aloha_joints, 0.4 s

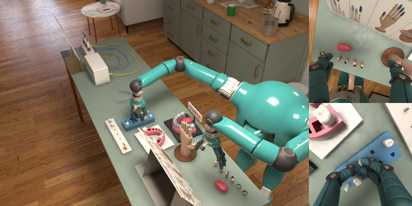R joints -7 101 22 81 101 -82 47, 391 -625 874, 0 0 -100, 59 -81 1, 0, tips 0 -9 146, 12 8 147, -12 3 145. L joints 124 28 -68 88 -79 98 -1, 431 -86 990, 0 0 -100, 0 -100 0, 126, tips 0 75 145, 12 -74 147, -12 -74 147. Torso joints 401. Base. Camera 1205 396 2039, -53 -57 -63, -71 70 -4
[2.168, 0.482, -1.188, 1.536, -1.378, 1.713, -0.017, 1.00, 0.000, 0.075, 0.145, 0.012, -0.074, 0.147, -0.012, -0.074, 0.147, -0.126, 1.754, 0.391, 1.411, 1.767, -1.436, 0.812, 0.00, 0.000, -0.009, 0.146, 0.012, 0.008, 0.147, -0.012, 0.003, 0.145, 0.401, 0.000, 0.000, 0.000]

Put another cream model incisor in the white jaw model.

[2.168, 0.483, -1.188, 1.536, -1.378, 1.713, -0.017, 1.00, 0.000, 0.075, 0.145, 0.012, -0.074, 0.147, -0.012, -0.074, 0.147, -0.138, 1.729, 0.572, 1.431, 1.719, -1.595, 0.830, 0.00, 0.000, -0.004, 0.144, 0.012, 0.002, 0.145, -0.012, 0.003, 0.145, 0.401, 0.000, 0.000, 0.000]
